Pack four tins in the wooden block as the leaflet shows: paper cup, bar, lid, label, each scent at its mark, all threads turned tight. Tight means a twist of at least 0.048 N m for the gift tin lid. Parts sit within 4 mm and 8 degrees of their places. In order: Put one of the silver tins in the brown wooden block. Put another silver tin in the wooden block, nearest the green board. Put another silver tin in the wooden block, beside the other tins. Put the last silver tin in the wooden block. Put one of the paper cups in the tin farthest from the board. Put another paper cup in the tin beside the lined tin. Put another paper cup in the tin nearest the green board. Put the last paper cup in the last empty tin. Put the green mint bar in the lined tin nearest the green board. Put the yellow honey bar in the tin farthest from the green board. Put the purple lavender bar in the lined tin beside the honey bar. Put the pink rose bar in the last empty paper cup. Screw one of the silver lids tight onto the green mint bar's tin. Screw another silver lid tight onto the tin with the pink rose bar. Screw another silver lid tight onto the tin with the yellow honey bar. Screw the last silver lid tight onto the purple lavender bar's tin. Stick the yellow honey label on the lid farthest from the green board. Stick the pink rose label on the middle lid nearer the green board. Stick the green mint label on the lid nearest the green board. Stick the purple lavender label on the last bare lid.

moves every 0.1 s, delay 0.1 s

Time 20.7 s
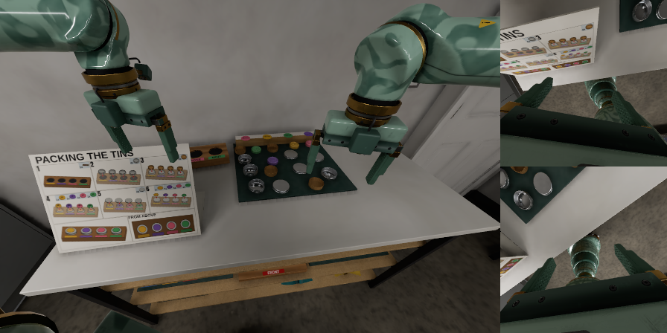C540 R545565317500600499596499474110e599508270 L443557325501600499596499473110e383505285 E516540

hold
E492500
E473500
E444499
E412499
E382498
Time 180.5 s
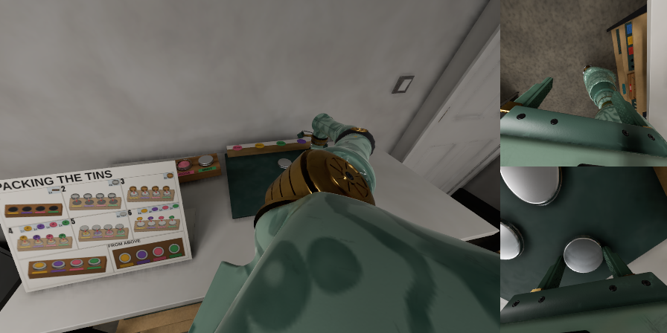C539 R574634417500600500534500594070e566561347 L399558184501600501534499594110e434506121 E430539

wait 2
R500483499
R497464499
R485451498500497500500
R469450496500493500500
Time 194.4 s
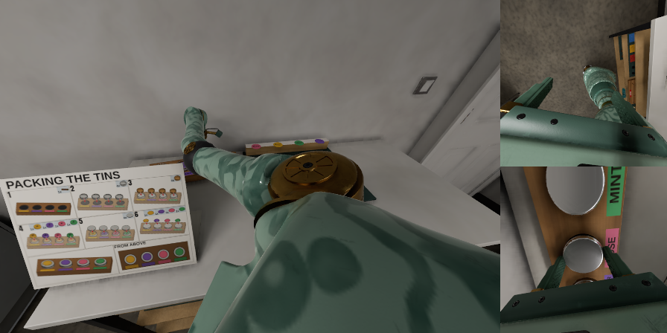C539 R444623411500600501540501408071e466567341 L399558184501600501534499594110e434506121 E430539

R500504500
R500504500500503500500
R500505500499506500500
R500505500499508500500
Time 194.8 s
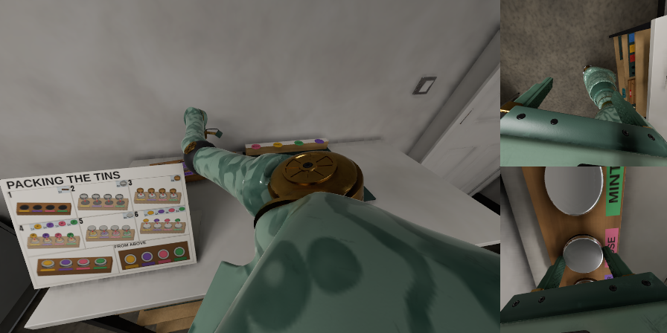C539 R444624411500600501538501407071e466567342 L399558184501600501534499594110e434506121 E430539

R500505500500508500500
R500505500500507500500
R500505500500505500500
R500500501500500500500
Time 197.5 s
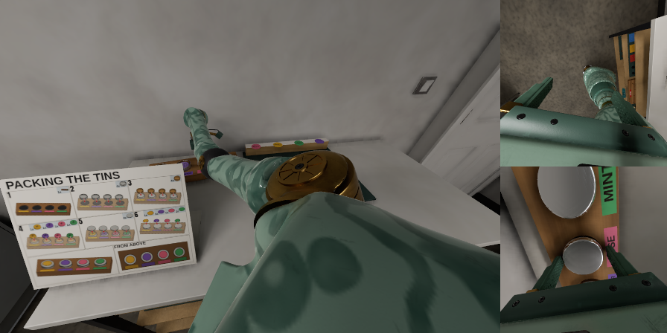C539 R444624411500600502530502405081e474575345 L399558184501600501534499594110e434506121 E430539

hold
hold
R501500500500501500500e505502504
Re509503506
Re511503507
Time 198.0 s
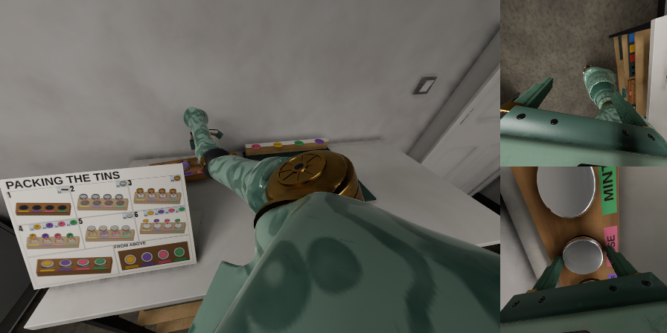C539 R444624411500600502529502404081e475575345 L399558184501600501534499594110e434506121 E430539

R501500500
hold
hold
R500487500500500500503
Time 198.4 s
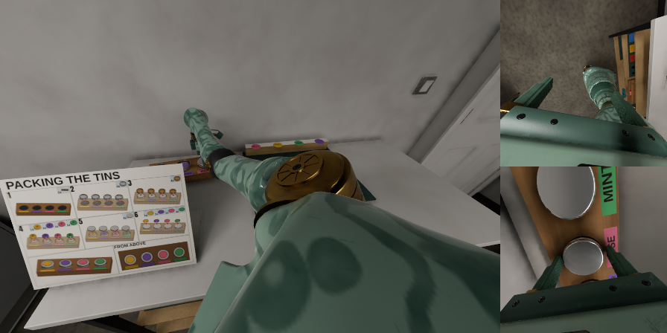C539 R444624411500600502529502404081e478576347 L399558184501600501534499594110e434506121 E430539

R500475500
R500469500
R500472499
R501481500e498493502
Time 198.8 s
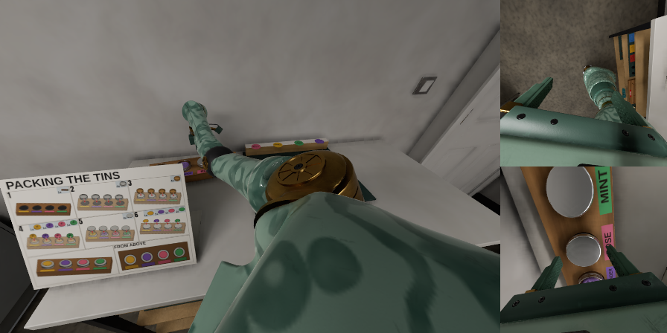C539 R444616411500600502529502404084e476574346 L399558184501600501534499594110e434506121 E430539

hold
R501499500
hold
hold
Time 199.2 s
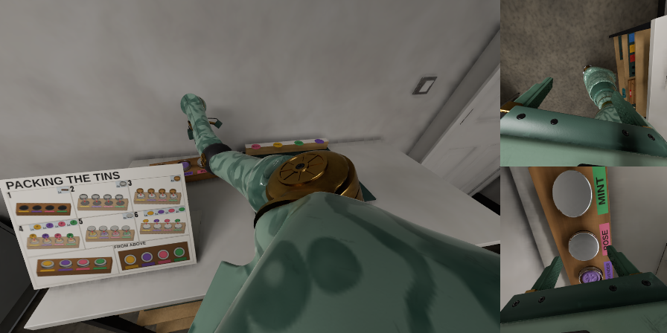C539 R444611411500600502529502404084e475572347 L399558184501600501534499594110e434506121 E430539

hold
R500499500500499500500
R499497501500497500500
R496493503502493501500
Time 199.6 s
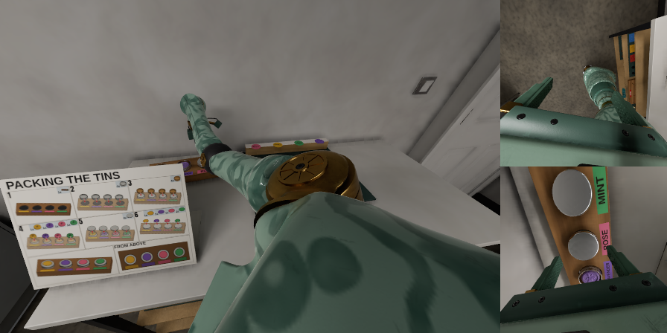C539 R444611411500600502530501405084e475572347 L399558184501600501534499594110e434506121 E430539

R492487506504488502500
R489483507506483503500e503496506
R487478508507478503500e504494506
R485475509508474502500e504490507
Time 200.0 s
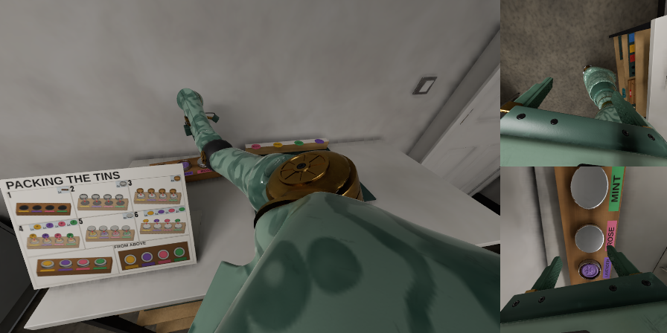C539 R441606414497600508548508413084e475570348 L399558184501600501534499594110e434506121 E430539

R482472508509470502500e504488507
R481472507510465500500e506487508
R480472505511461499500e506488508
R480474503511459498500e507487508
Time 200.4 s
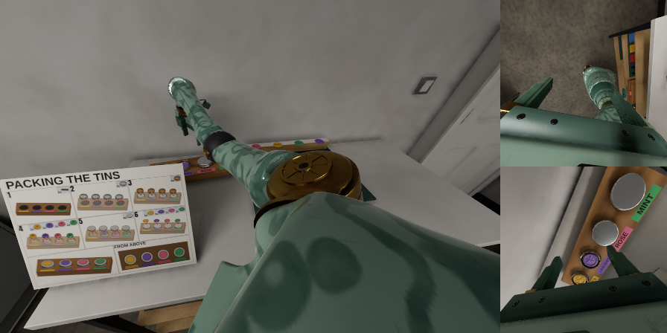C539 R432593417490598519586518451084e478564352 L399558184501600501534499594110e434506121 E430539

R481477500511456496500e508487509
R484481498510455493500e510486508
R487487496509453491500e511486508
R491494495508453490500e512487509
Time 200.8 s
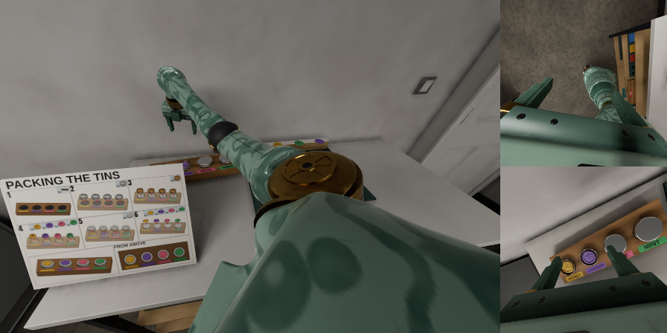C539 R425586416486596525599513507084e480559354 L399558184501600501534499594110e434506121 E430539

R495500494506453490500e514489508
R500506494505455489500e514490509
R505511494503457488500e515490508
R511516494501459488500e515491508
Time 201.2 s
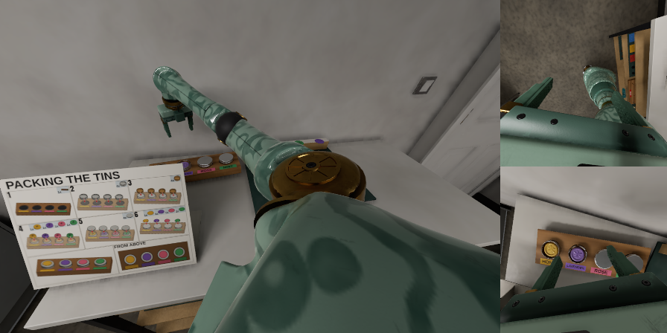C539 R423587414486596523574495568084e485554358 L399558184501600501534499594110e434506121 E430539

R515519495499461489500e515492507
R519521496497464490500e515493506
R522523497496468491500e514494506
R523522498496472492500e513495506
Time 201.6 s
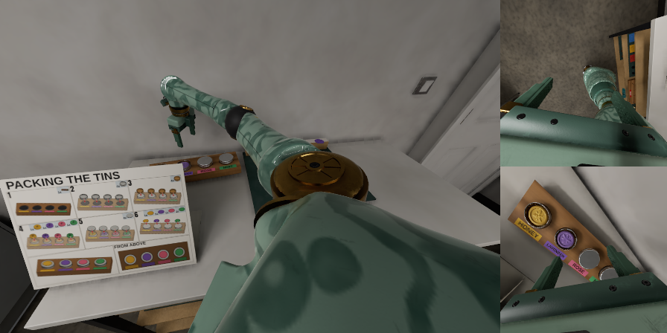C539 R430596412492599515526488596084e491551361 L399558184501600501534499594110e434506121 E430539

R524521498495475493500e514495504
R524519498495478495500e513496505
R522516499495482496500e511497503
R519514499495485497500e508498502
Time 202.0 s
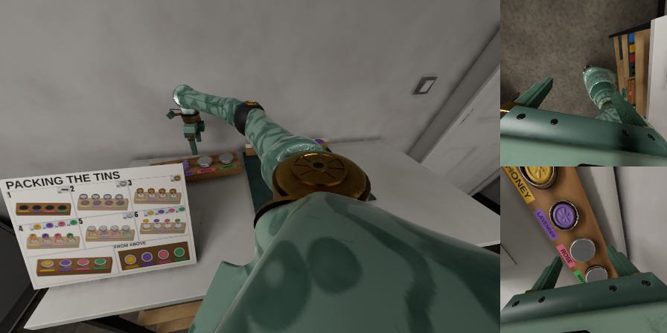C539 R439605411497600506491494599084e497549363 L399558184501600501534499594110e434506121 E430539

R516511499496489498500e507499502
R512508499497492499500e506499502
R507505499498495499500
hold
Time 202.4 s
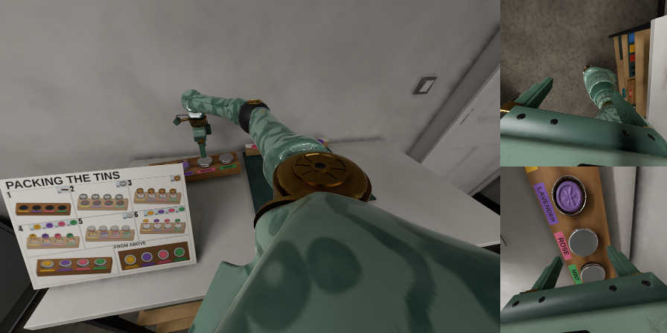C539 R445609411500600500476500597084e500549364 L399558184501600501534499594110e434506121 E430539

hold
R516498497
R534497493501501500500
R552496491
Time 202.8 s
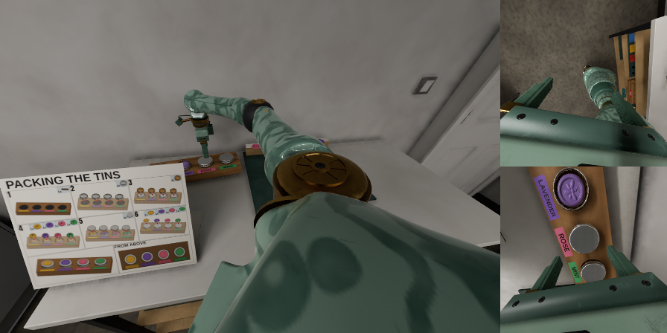C539 R450609410500600500475500597084e504548364 L399558184501600501534499594110e435506121 E430539

R561496489500501500500
R566496488499502500500
R566497489
R567498492
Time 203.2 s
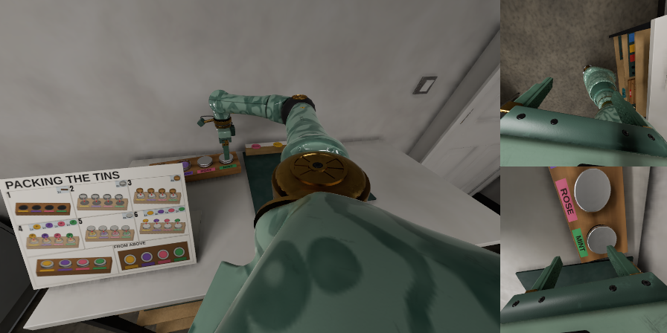C539 R474608405500600501477499597084e530546365 L399558184501600501534499594110e434506121 E430539

R567500495500501500500
R567502498e548492480
R567504501499502499500e544495477
R566506505e535497479
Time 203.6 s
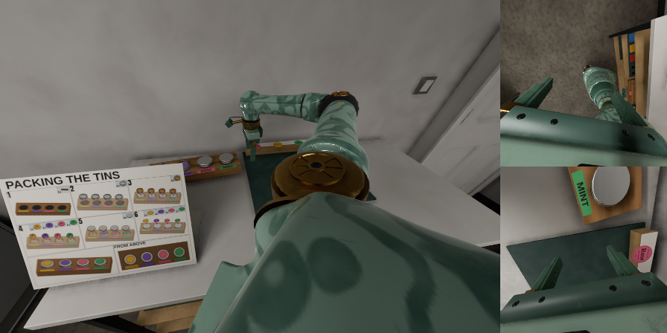C539 R501608404500600501478499598084e553542358 L399558184501600501534499594110e434506121 E430539

R566508509e530499480
R566509512500501500500
R564510515
R563513517500502499500
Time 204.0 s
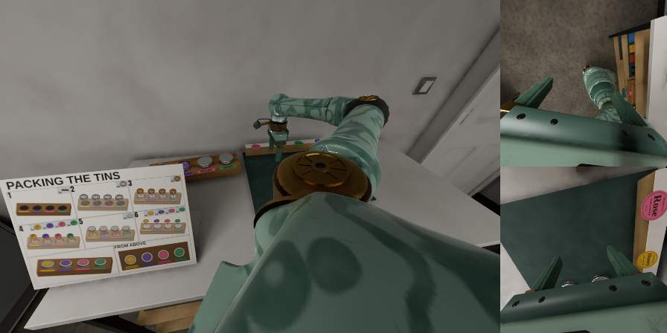C539 R528612408499600500480500598084e566542349 L399558184501600501534499594110e434506121 E430539

R561514520
R560514522501501499500e500513500
R558514522501501500500
R548511518501501500500
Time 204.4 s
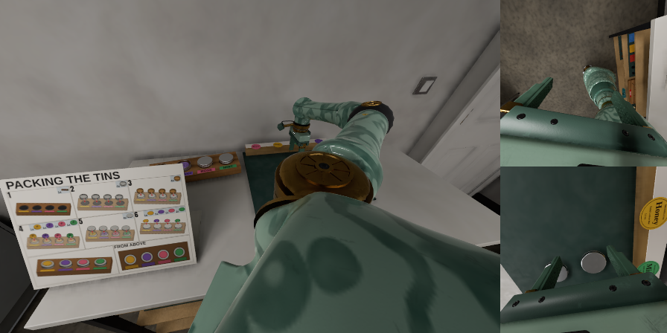C539 R554618416500600500482500598084e569544347 L399558184501600501534499594110e434506121 E430539

R535508514501501499500
R519504508
hold
hold
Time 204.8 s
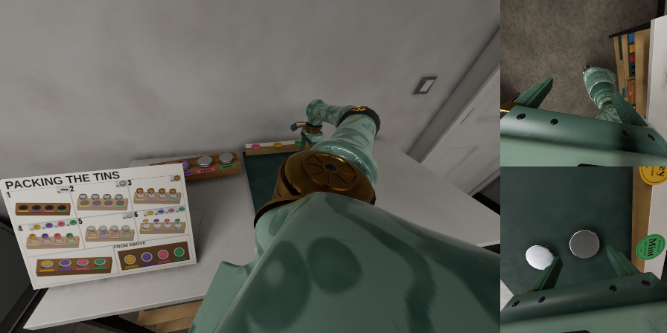C539 R566621421500600500483500599084e565549350 L399558184501600501534499594110e434506121 E430539

hold
hold
hold
hold
R500512501
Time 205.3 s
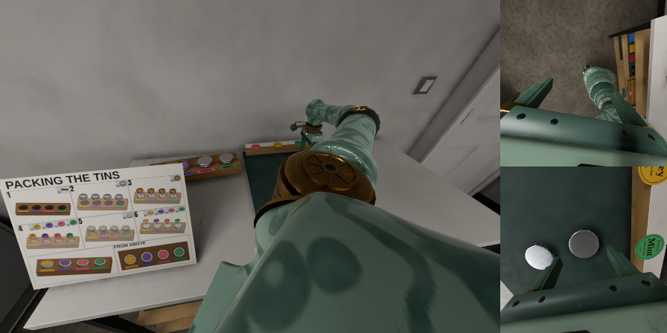C539 R566621421500600500483500599084e565548350 L399558184501600501534499594110e434506121 E430539

R500525502
R499529502
R499524501
R500516500
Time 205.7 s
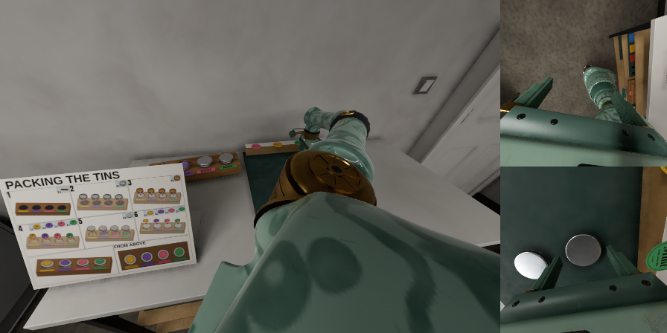C539 R566630421500600500483500599084e562552352 L399558184501600501534499594110e434506121 E430539

R501508500
R500503500
hold
R500500500
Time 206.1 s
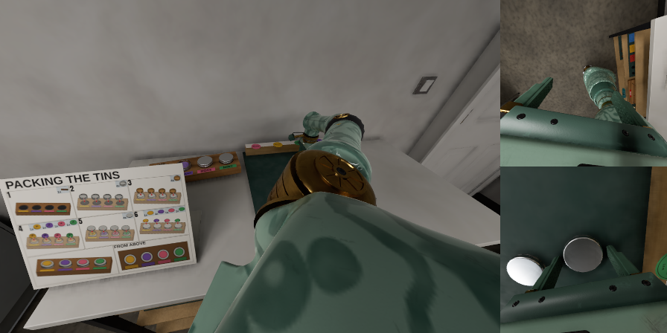C539 R566634421500600500483500599084e560554353 L399558184501600501534499594110e434506121 E430539

R500499500500500500460
R500499500500500500460
R500500500500500500460
R501500500500500500490
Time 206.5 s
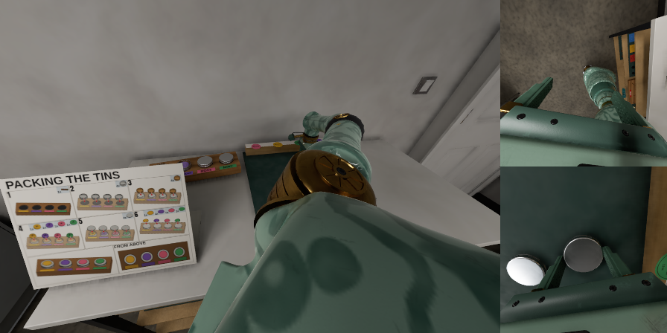C539 R566634421500600500483500599070e560554353 L399558184501600501534499594110e434506121 E430539

R500500500500500500490
R500500500500500500490
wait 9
R500501500
hold
hold
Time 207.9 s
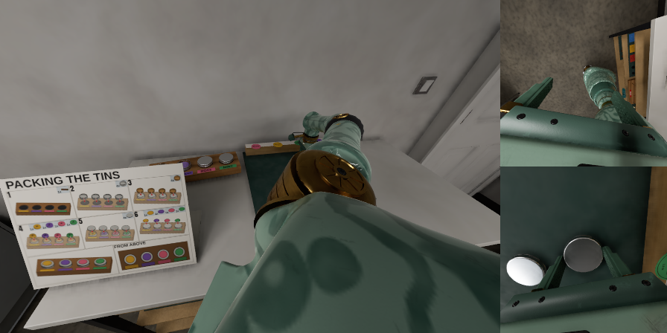C539 R566634421500600500483500599070e559554354 L399558184501600501534499594110e434506121 E430539

hold
R499485499500499500500
R497467498500496500500
R486453496500487500500
R472449494500477500500
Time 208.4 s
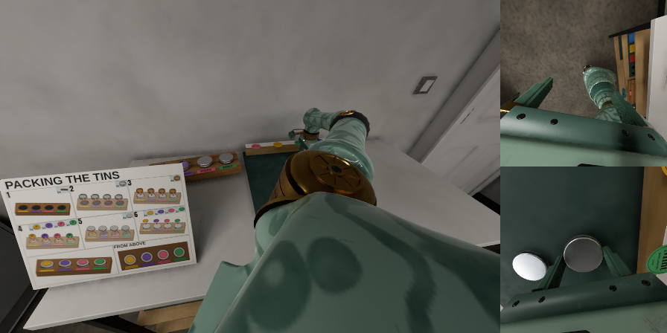C539 R565627421500600500481500598070e563551352 L399558184501600501534499594110e434506121 E430539

R455459492500471500500
R442473489499469500500
R434486488499469500500e494499505
R432493488499469500500e488504509
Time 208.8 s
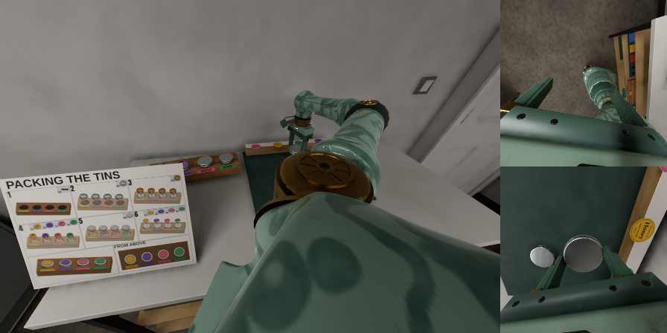C539 R549611418501600501446499584070e567544349 L399558184501600501534499594110e434506121 E430539

R432497488500469501500
R432499487500469501500
R432499487500470500500
R432499487500470500500
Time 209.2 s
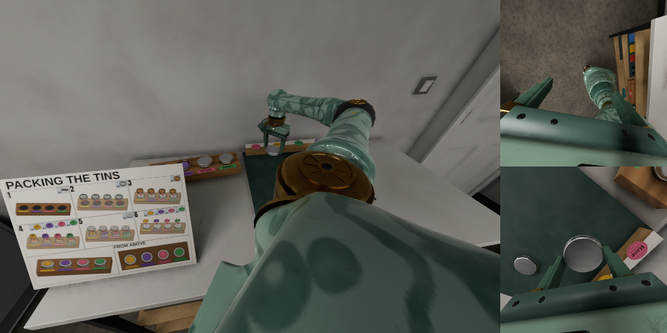C539 R520609413500600501415500553070e561545354 L399558184501600501534499594110e434506121 E430539

R432499488500469500500
R432499488500469501500
R433499488500470501500
R433500487500471500500
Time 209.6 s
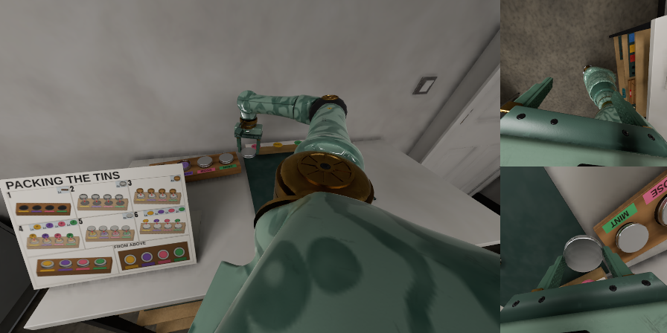C539 R492609408500600500401500512070e546545361 L399558184501600501534499594110e434506121 E430539

R433501487500471500500
R432502487500470501500
R433505488500470501500e445500504
R437509488501471501500
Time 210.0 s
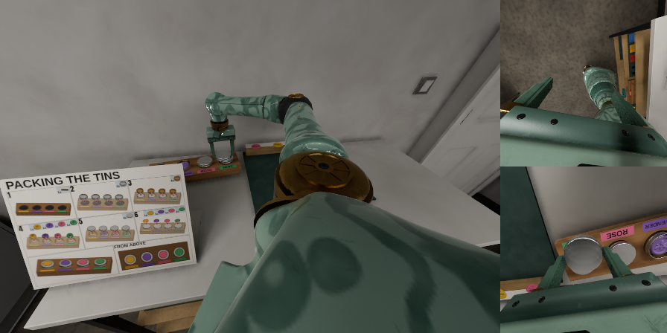C539 R465610403500600499405500469070e525546366 L399558184501600501534499594110e434506121 E430539

R448511491501476501500
R463513493501482500500
R481508497501490501500
R494503499
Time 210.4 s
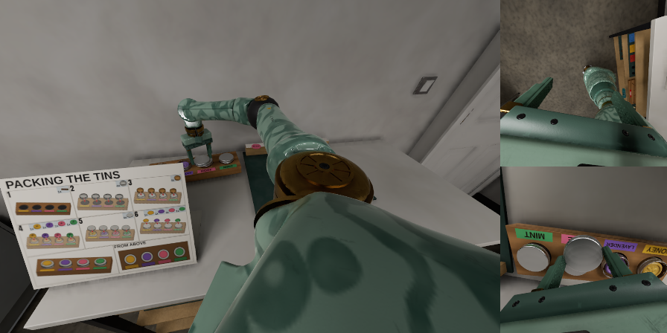C539 R443614399501600499421500438070e505547365 L399558184501600501534499594110e435506121 E430539

hold
hold
hold
hold
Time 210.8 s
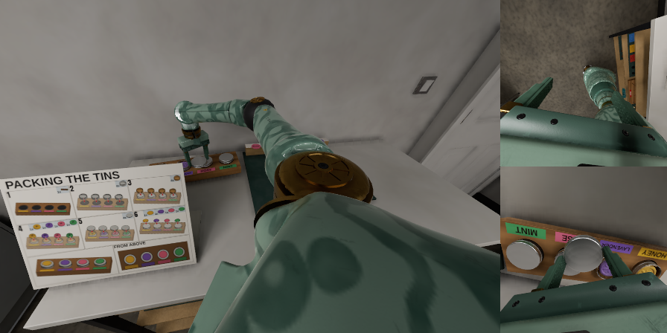C539 R441615398499600500423500436070e504547365 L399557184501600501534499594110e434506121 E430539

R501499500
R501498501
hold
hold
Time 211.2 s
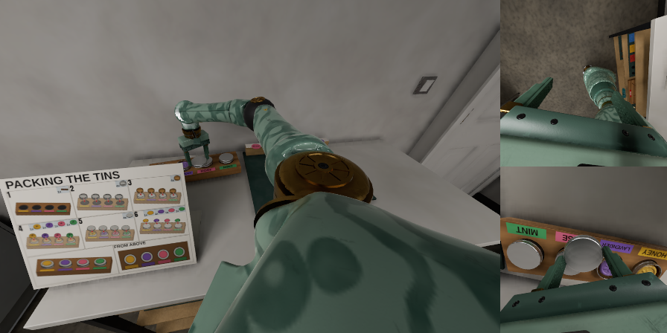C539 R441615399499600500423500436070e504547365 L399558184501600501534499594110e434506121 E430539

hold
B501501500
B504502501
R500500499 B509505502
B515508502
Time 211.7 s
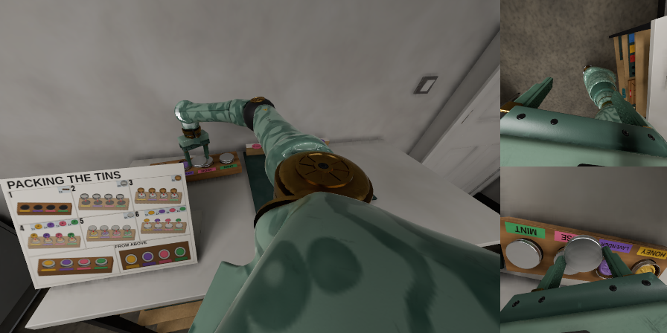C539 R441615399499600500423499436070e504547365 L399557184500600501534499594110e434506121 E430539

B519510503
B523512504
B525514505
B527515504
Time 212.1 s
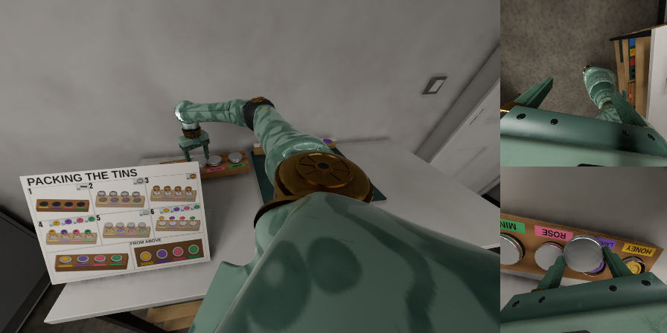C539 R441615398499600500423499436070e506547365 L399557184501600501534499594110e436506121 E430539

B528515505
B528515505
B526514504
B524513504
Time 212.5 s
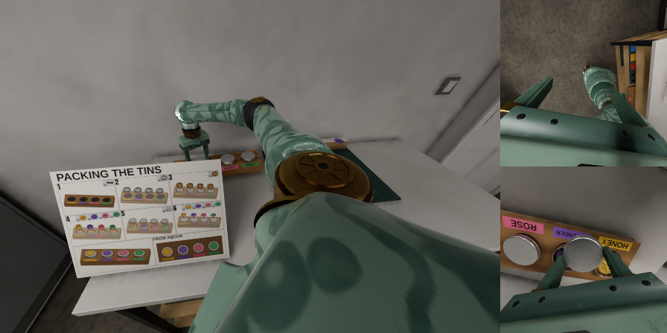C539 R441615399500600500423500436070e506547365 L399558184501600501534499594110e436506121 E430539

B521511504
B517509503
B512506502
B507504501
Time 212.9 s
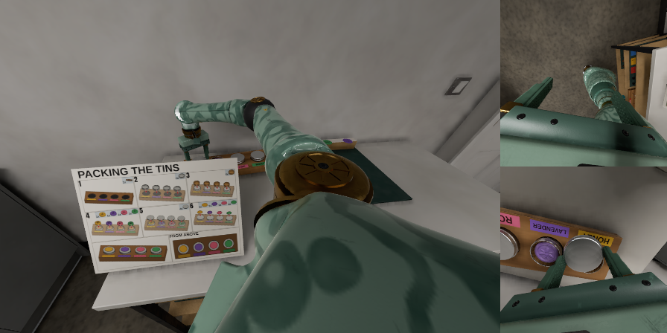C539 R441615399500600500423500436070e505547365 L399558184501600501534499594110e436506121 E430539

hold
hold
hold
hold
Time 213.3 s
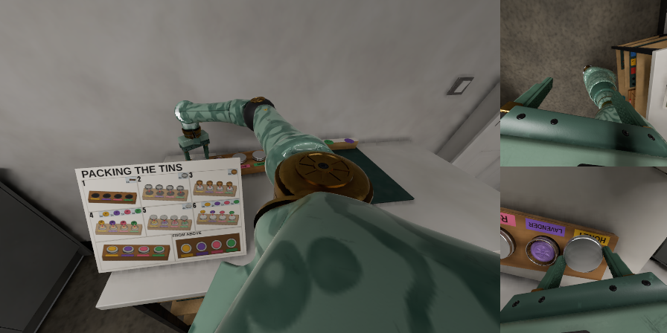C539 R441615399499600500423500436070e504547365 L399557184501600501534499594110e434506121 E430539

hold
hold
hold
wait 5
R494503508
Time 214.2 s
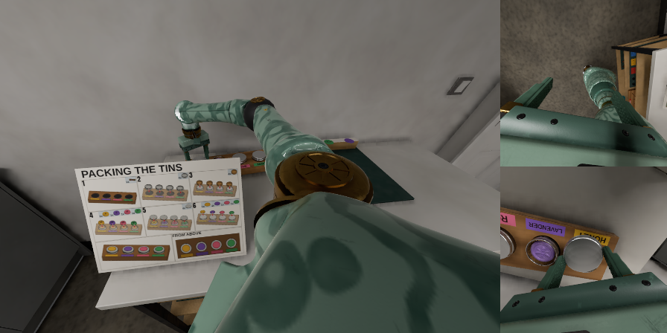C539 R441615399499600500423500436070e504547365 L399558184501600501534499594110e434506121 E430539

R488506515
R487508517
R489507514
R494508509
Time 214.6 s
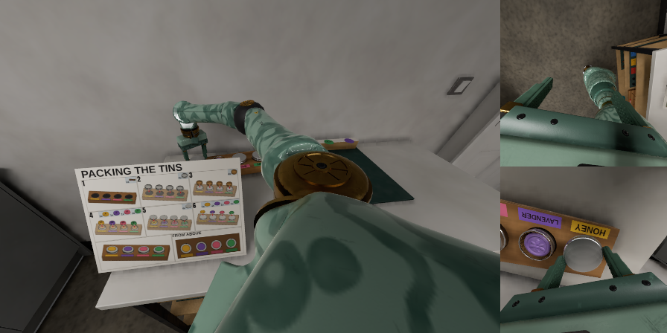C539 R438617403500600499423499436070e496549362 L399558184501600501534499594110e435506121 E430539

R498508504
R501509500
R502509498
R501507498
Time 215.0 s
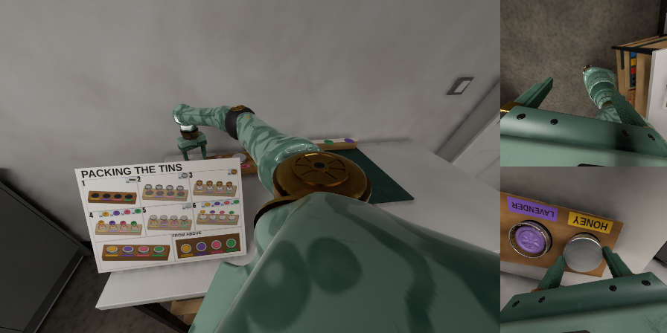C539 R436621406500600500423500436070e491552361 L399558184501600501534499594110e434506121 E430539

R501505500
hold
hold
R501502500
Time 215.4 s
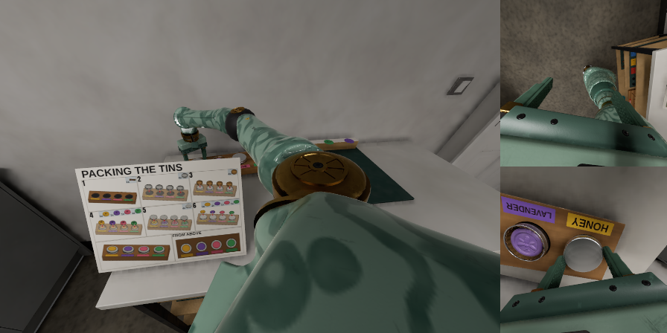C539 R436623405499600500423499436070e491553361 L399558184501600501534499594110e434506121 E430539

hold
R501502500500504500500
R501502501500523500500
R502502501500543500500
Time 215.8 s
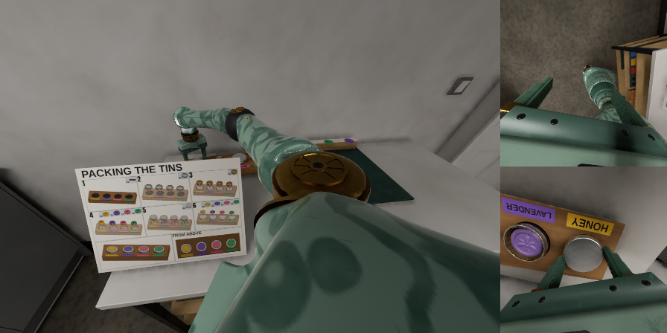C539 R436623405499600500422499437070e491553361 L399558184501600501534499594110e434506121 E430539

R502503501500555500500
R502503501499558500500e499496500
R502503500499558500500
R502503500500557500500
